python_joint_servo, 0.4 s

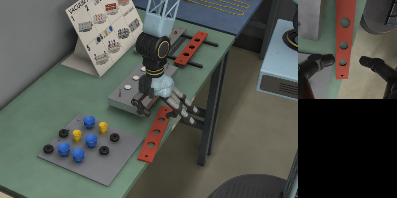R joints -4 47 31 124 -45 28 -115, 470 261 77, -12 -2 -99, -99 -10 12, 51, tips 0 -39 160, 30 125 157, 0 36 162, -30 125 157. Torso joints 661. Base. Camera 105 1472 1144, 25 -75 -62, -93 -35 5
arm.servo_j([-0.076, 0.815, 0.541, 2.171, -0.792, 0.488, -2.002])
arm.gripper.move(0.051)
arm.move_thumb(0.000, -0.039, 0.160)
arm.move_index(0.030, 0.125, 0.157)
arm.move_middle(0.000, 0.036, 0.162)
arm.move_ring(-0.030, 0.125, 0.157)
torso.move(0.661)
base.move(0.000, 0.000, 0.000)

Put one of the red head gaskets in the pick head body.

arm.servo_j([-0.144, 0.892, 0.446, 2.149, -0.861, 0.400, -1.933])
arm.move_middle(0.000, 0.036, 0.163)
arm.move_ring(-0.030, 0.126, 0.156)
